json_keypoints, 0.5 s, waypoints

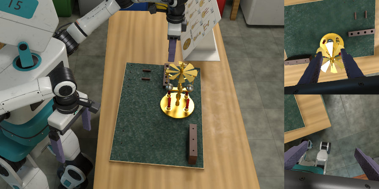R 398 -188 1197, 0 0 -100, 0 -100 0, 128. L 473 370 1173, 0 0 -100, -40 92 0, 50. Base. Camera 888 -716 2137, -31 62 -72, 88 47 2
{"right": {"points": [397.8, -187.9, 1317.2, 398.0, -113.6, 1197.4, 397.8, -261.6, 1197.1]}, "left": {"points": [472.6, 369.7, 1292.9, 459.0, 401.5, 1172.8, 487.0, 337.8, 1172.9]}, "base": [0.0, 0.0, 0.000]}

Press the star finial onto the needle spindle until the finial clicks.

{"right": {"points": [397.9, -187.7, 1317.1, 398.2, -113.5, 1197.2, 398.0, -261.5, 1196.9]}, "left": {"points": [354.1, 334.0, 1289.1, 340.1, 365.7, 1169.1, 368.1, 301.9, 1169.2]}}
